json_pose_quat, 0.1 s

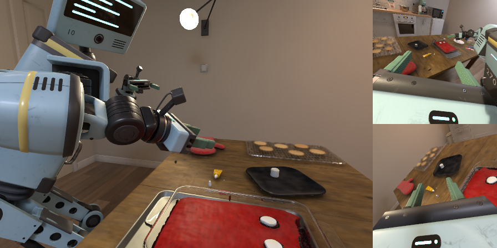R 353 -493 204, 94 13 -31, 3 -95 -30, 56. L 413 93 319, 15 -97 -18, -99 -14 -5, 110. Camera 80 -885 331, 49 85 -19, 87 -50 1
{"right": {"position": [0.353, -0.493, 0.204], "rotation": [0.133, -0.805, 0.073, -0.573], "gripper": 0.056}, "left": {"position": [0.413, 0.093, 0.319], "rotation": [0.404, 0.571, -0.514, 0.496], "gripper": 0.110}}

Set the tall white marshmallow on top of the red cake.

{"right": {"position": [0.372, -0.491, 0.198], "rotation": [0.124, -0.815, 0.070, -0.562]}, "left": {"position": [0.413, 0.092, 0.318]}}
